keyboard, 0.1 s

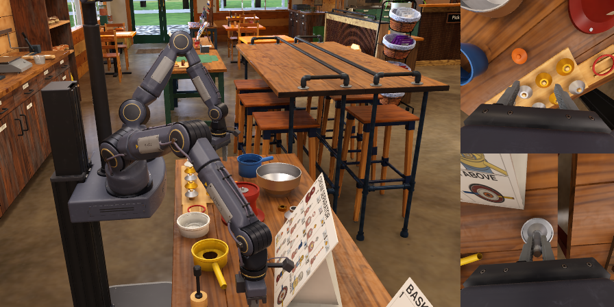R 48 795 892, 0 100 0, 11 0 -99, 15. L -58 720 1733, 0 100 0, -55 0 -83, 72. Base. Camera 1602, -1 37 93, 100 2 0

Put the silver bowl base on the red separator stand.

R> a1 r10 w16 x15
